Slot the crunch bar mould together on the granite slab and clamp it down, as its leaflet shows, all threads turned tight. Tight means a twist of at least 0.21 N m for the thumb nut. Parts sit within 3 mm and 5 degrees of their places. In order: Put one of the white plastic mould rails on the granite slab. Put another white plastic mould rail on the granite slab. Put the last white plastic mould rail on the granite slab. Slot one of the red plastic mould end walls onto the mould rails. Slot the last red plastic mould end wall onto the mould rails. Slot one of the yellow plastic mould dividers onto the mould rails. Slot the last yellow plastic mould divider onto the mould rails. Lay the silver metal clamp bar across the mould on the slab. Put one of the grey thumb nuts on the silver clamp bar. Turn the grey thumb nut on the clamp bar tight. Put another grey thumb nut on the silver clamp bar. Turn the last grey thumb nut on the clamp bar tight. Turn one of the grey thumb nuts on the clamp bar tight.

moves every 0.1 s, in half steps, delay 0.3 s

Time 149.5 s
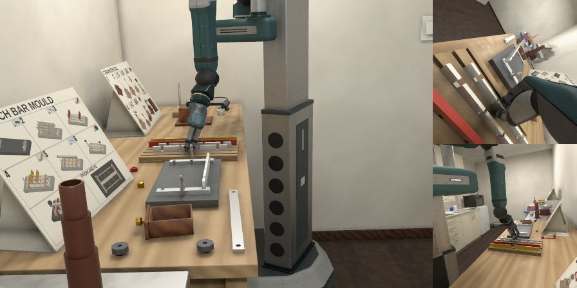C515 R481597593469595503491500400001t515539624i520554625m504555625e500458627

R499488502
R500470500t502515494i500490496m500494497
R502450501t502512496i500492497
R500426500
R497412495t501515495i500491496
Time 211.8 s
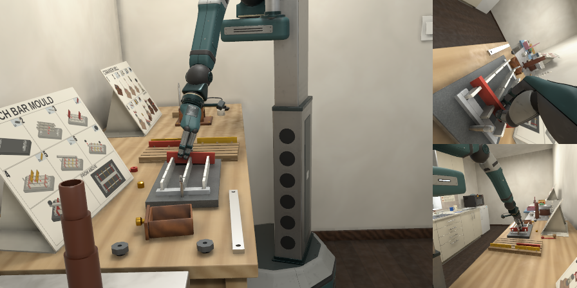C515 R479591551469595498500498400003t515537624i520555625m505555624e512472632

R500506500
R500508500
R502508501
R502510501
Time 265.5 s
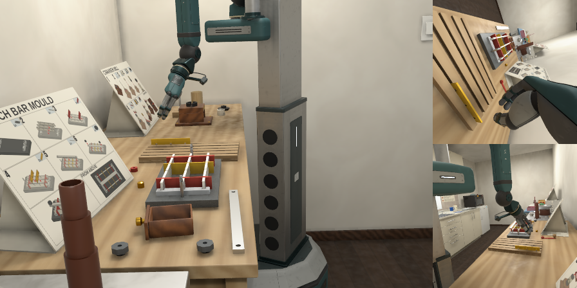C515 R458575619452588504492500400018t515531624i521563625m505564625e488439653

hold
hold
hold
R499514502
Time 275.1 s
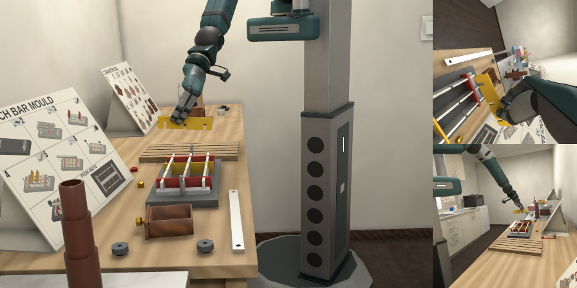C515 R479559522448585494507497400000t516540624i521554626m505554625e533452608

hold
hold
hold
R500514500 B500500500
R497532500498502499500
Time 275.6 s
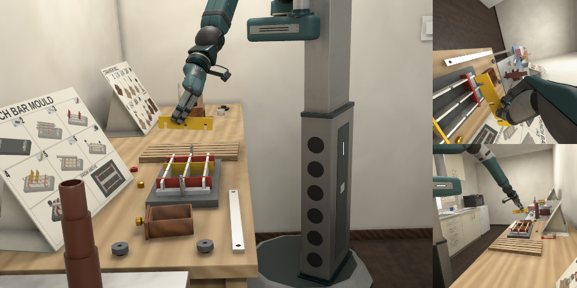C515 R479559521448585494507497400000t516540624i521554626m505554625e533451608

R496554499497504497500
R494570498494504498500
R496570499494504498500i499491496m500495497
R497562500496504499500
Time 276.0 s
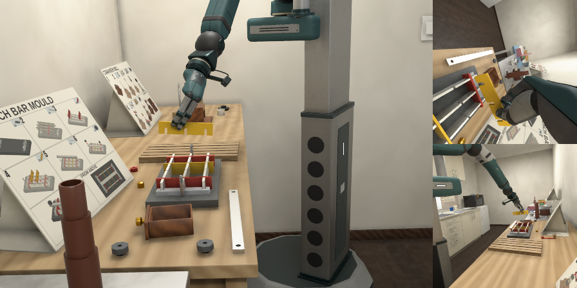C515 R479564521448585494506496400000t516540624i521554626m505554625e532454607

R497548500i499492497m500495498
R500536500
R503524500
R503514500
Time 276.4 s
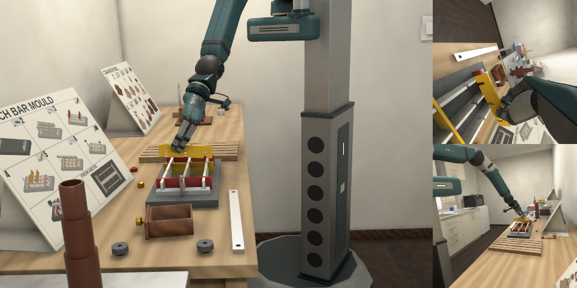C515 R478579521450586493503493400000t516540624i521554625m505554624e531468606

R502506501
hold
R500500500
hold
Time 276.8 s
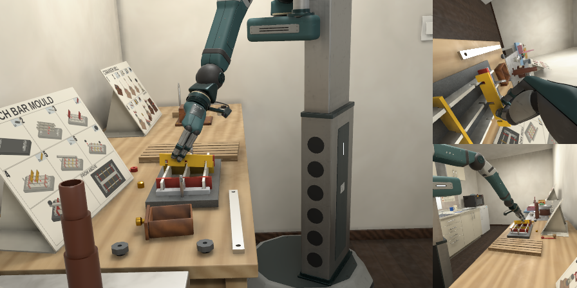C515 R478583521449586492503493400000t516540624i521554626m505554625e531474606

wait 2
R502500501502498501500
R500502503505496504500
R500504503505496504500
hold
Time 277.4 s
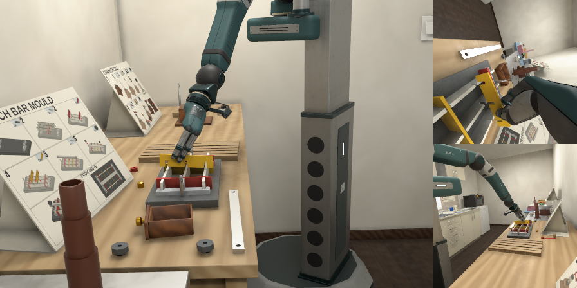C515 R478583521449586492503493400000t516540624i521554626m505554625e531474606

R500502500
R497502500
R498502499
R501502498
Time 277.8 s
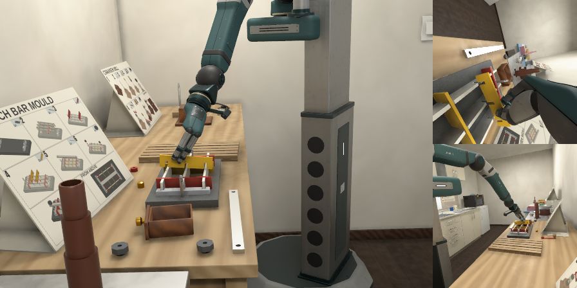C515 R478584521448585493505495400000t516540624i521554626m505554625e531475606

R504504498
R504504501500500500500
hold
R500502503
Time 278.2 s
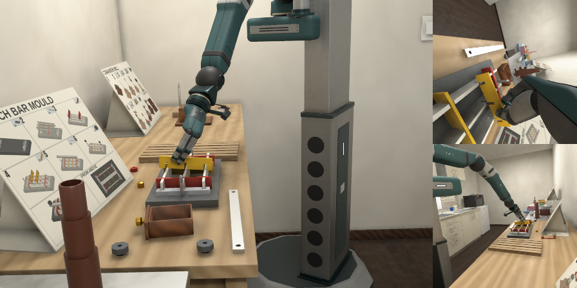C515 R477585521448585493505495400000t516540624i521554626m505554625e531476606

R497504503
R496504499
R498504499
R500506500
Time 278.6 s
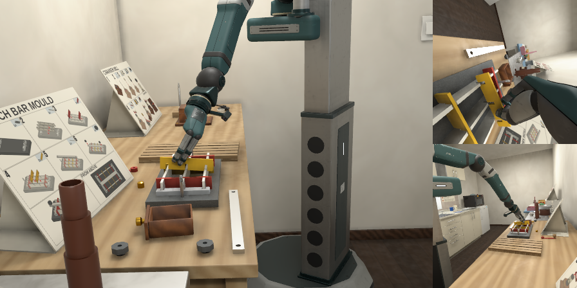C515 R478586521448585493505495400000t516540624i521554626m505554625e531476606

R503506500
R503506500
R502506501
R500504503
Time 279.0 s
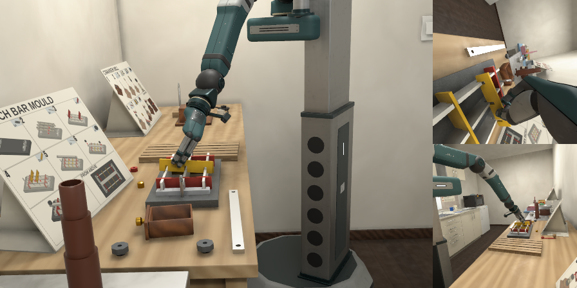C515 R477587521448585493505495400000t516540624i521554626m505554625e531478606

R500502503
R499502502
R498502499
R501502496
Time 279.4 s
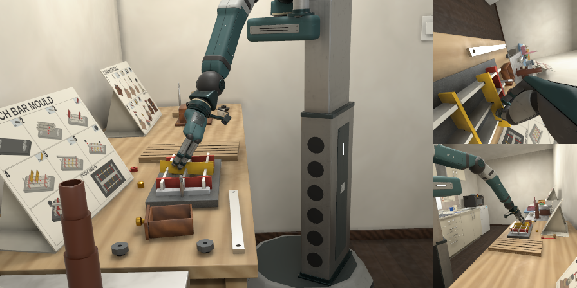C515 R477588521448585493505495400000t516540624i521554626m505554625e531479606

R503502497
R503502500
R503502503
R500502506
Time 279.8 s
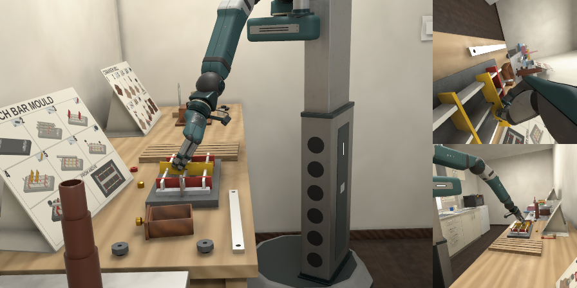C515 R477589521448585493505495400000t516540624i521554626m505554625e531480606

R497502503
R496502499
R497502497
R500500497t500512495m500495497
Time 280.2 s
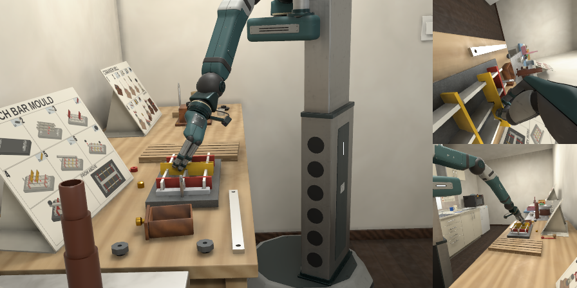C515 R478589521448585493505495400000t516540624i521554626m505554625e531480606

R503500497
R504502501
hold
R499502504
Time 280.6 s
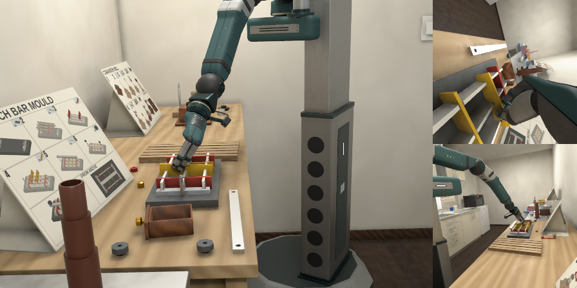C515 R477590521448585493505495400000t516540624i521554626m504554625e531481606

hold
R497502500
R498504499
R500508500
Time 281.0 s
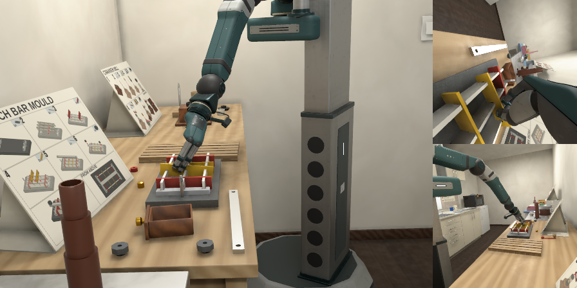C515 R477590521448585493505495400000t516540624i521554626m504553624e531481606

R502510501
R502510501
R501510498
R500512500t501514495i499491496
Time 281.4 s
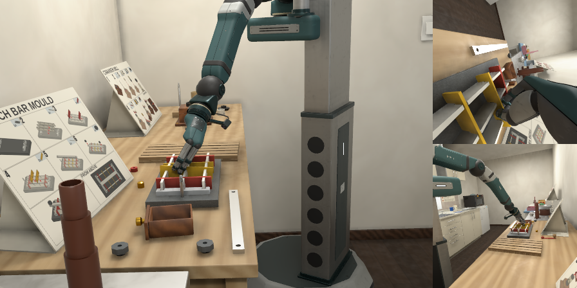C515 R477592521448585493505495400000t516539624i521554626m504553624e531483606

R502514501t502516494i499491496m500495497
Rt502518493i499490496m500494497
Rt502520492i500490496
hold
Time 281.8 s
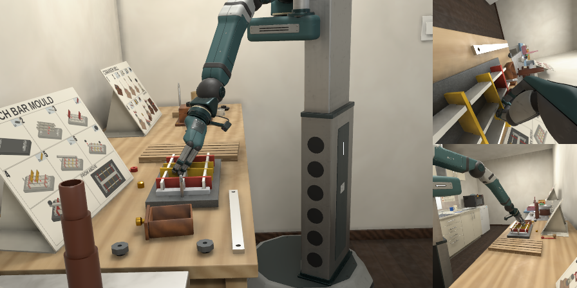C515 R477593521448585493505495400000t515539624i521553625m504553624e531485606

hold
hold
hold
hold
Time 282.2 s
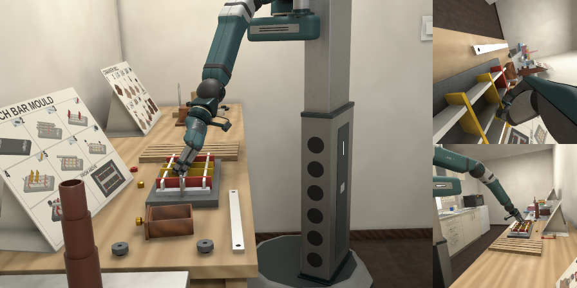C515 R477593521448585493505494400000t515539624i521553625m504553624e531485606

R500506503
R499502502500500500500
R499506502
R500508500
R500510500
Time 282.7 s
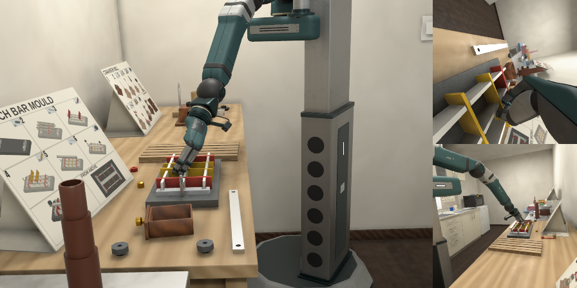C515 R478593521448585493505494400000t515539624i521553625m504553624e531485606

R500514500
hold
hold
hold
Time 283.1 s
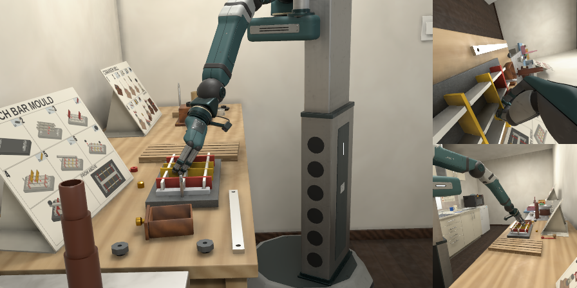C515 R478593521448585492505494400000t515539624i521552625m504553624e531485606

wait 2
R499506502
R499502502500500500500
R500506500
R500508500
R500512500
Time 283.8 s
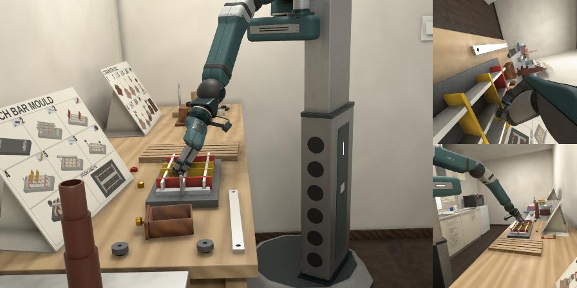C515 R478593521448585492505494400000t515539624i521552625m504553624e531485606

R500514500
R502514501
hold
hold
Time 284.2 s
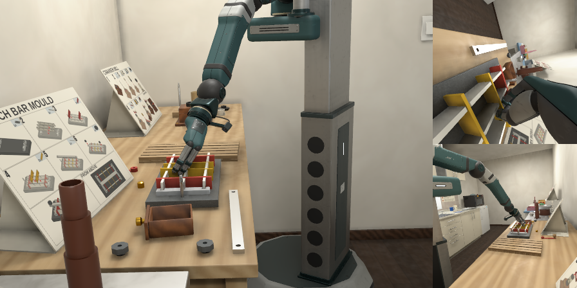C515 R477593521448585492504493400000t515539624i521552625m504553624e531485606

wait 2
R500510500
R500506500
R500502500500500500500
R502498501
hold
R499500502
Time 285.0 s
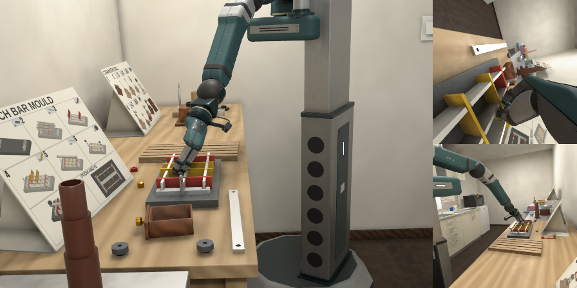C515 R477593521448585492504493400000t515539624i521552625m504553624e531485606

hold
R497502500
R500504497t502518493i499491496m501495498
Rt502520491i499489495m501494497
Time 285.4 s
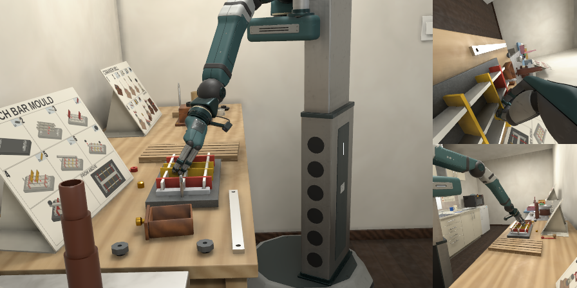C515 R478593521448585492504492400000t515539624i521553625m504553624e531484606

R503504500t502520492
R504504501i499490496
R503504503
R500506503
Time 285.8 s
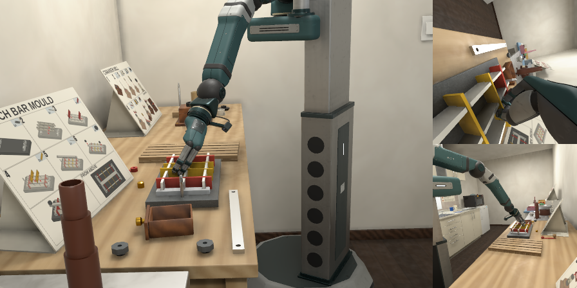C515 R477593521448585492504492400000t515539624i521553625m505553624e531485606

R499510502
R500510500
R500510500
hold
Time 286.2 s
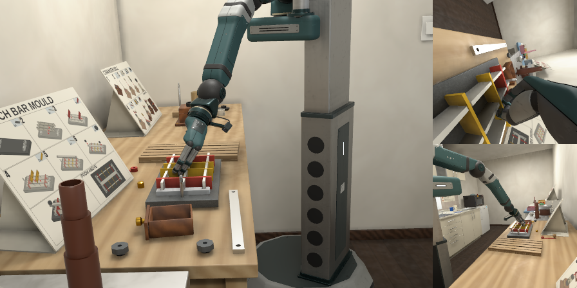C515 R477593521448585491504492400000t515540624i520553625m505553625e531485606

hold
hold
hold
R502504501
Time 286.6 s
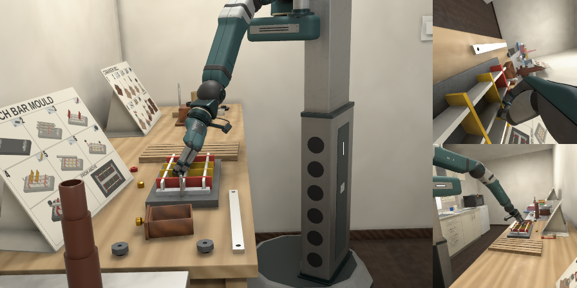C515 R477594521448585491504492400000t515540624i520553625m505553624e531486607

R502502501500500500500
R500506500
R500508500
R502508501
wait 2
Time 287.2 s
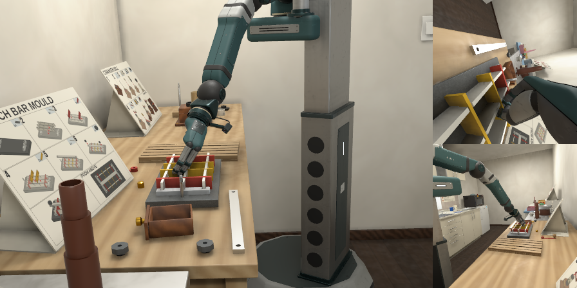C515 R477593521448585491503492400000t515540624i520553625m505553624e531485607

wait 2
R502504501
R502502501500500500500
R502506501
R502510501
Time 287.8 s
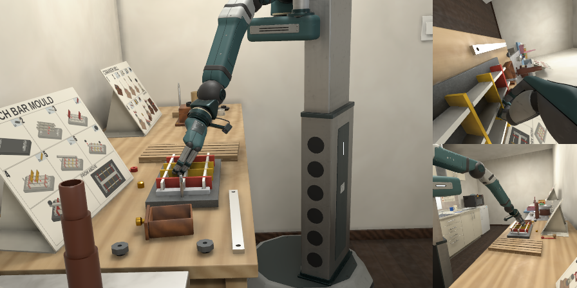C515 R477594521448585491503491400000t515540624i520553625m505553624e531486607

R502510501
hold
hold
hold
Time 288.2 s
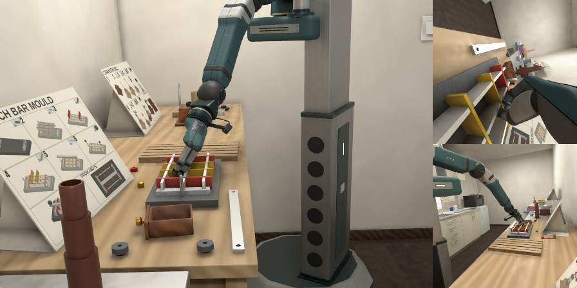C515 R477594521448585491503491400000t515540624i520553625m505553624e531486607

hold
R501500498500500500500
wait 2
R500502500
R500500500500500500500
hold
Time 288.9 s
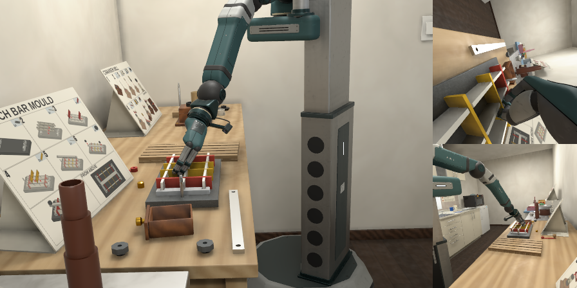C515 R477593521449585491502491400000t515539624i520553625m505553624e531485606

hold
hold
R500500500
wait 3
Rt502516494i500492497m500495498
R500506500t501506498i500497499m500498499
R502510501502498501500t500499500i500501500m500501500
R502510501t500497500i500503500m500503500
Rt500496500i500505500m500505500
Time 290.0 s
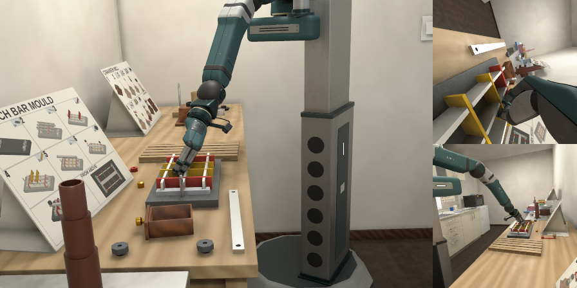C515 R477593521449585491502491400000t515540624i520553625m505554625e531485606

Rt500492500i500511500m500508500
Rt500492500i501513500
Rt500496501i501514501
Rt500499500i502512501
